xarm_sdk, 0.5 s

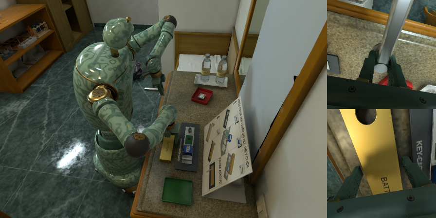R 413 -216 24, 0 -2 -100, 100 -7 0, 74. L 347 85 127, 23 -2 -97, 6 100 0, 22. Base. Camera 484 -907 930, -10 72 -69, 99 10 -3
right.set_servo_cartesian([412.7, -216.1, 23.7, -180.0, 0.9, 86.2])
right.set_gripper_position(571)
left.set_servo_cartesian([346.8, 85.1, 127.1, -179.9, 13.5, 176.6])
left.set_gripper_position(172)
base.move(0.0, 0.0, 0.0)

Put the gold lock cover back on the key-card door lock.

right.set_servo_cartesian([412.1, -215.9, 22.7, -180.1, 0.7, 86.3])
right.set_gripper_position(148)
left.set_servo_cartesian([346.6, 85.3, 127.5, -179.9, 13.4, 176.6])
left.set_gripper_position(0)
base.move(0.2, 0.2, 0.0)
